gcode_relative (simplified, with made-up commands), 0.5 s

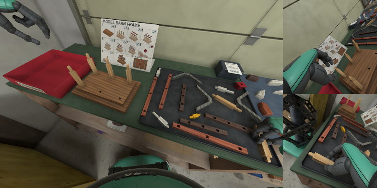R 181 -522 25, -23 11 -97, 44 90 0, 15, tips 14 35 126, 21 65 127, 3 64 127, -10 40 66, -21 39 59. L 534 319 301, 18 -30 -94, -48 81 -34, 27, tips 15 -26 125, 24 -68 125, 6 -68 126, -10 -40 66, -21 -39 60. Base. Camera 137 -7 443, 62 -6 -78, -8 -100 1

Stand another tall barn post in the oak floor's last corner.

T1 G91 G1 X1.7 Y3.0 Z37.8 A0.5 B-0.5 C0.5 S0.5
T2 G91 G1 X0.0 Y0.0 Z0.0 A0.0 B0.0 C0.0 S26.9
